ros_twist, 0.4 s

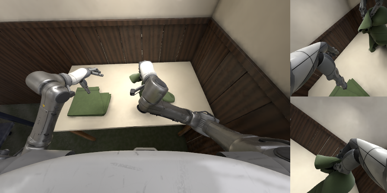R 549 21 344, 55 12 -83, 81 14 56, 7, tips 15 31 135, 26 53 135, 7 54 137, -12 52 132. L 510 296 298, 26 -14 -96, -86 41 -29, 104, tips 9 10 133, 25 -112 135, 6 -113 135, -11 -113 131. Base. Camera 124 3 763, 54 0 -84, 1 -100 0

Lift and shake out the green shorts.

right_twist: {linear: {x: 0.000, y: 0.000, z: 0.000}, angular: {x: 0.00, y: 0.00, z: 0.00}}
right_gripper: {position: 0.000}
right_thumb: {thumb_x: 0.000, thumb_y: 0.000, thumb_z: 0.000}
right_index: {index_x: 0.000, index_y: 0.000, index_z: 0.000}
right_middle: {middle_x: 0.000, middle_y: 0.000, middle_z: 0.000}
right_ring: {ring_x: 0.000, ring_y: 0.000, ring_z: 0.000}
left_twist: {linear: {x: 0.000, y: 0.000, z: 0.000}, angular: {x: 0.00, y: 0.00, z: 0.00}}
left_gripper: {position: 0.104}
left_thumb: {thumb_x: 0.000, thumb_y: 0.000, thumb_z: 0.000}
left_index: {index_x: 0.000, index_y: 0.000, index_z: 0.000}
left_middle: {middle_x: 0.000, middle_y: 0.000, middle_z: 0.000}
left_ring: {ring_x: 0.000, ring_y: 0.000, ring_z: 0.000}
cmd_vel: {linear: {x: 0.000, y: 0.000}, angular: {z: 0.000}}
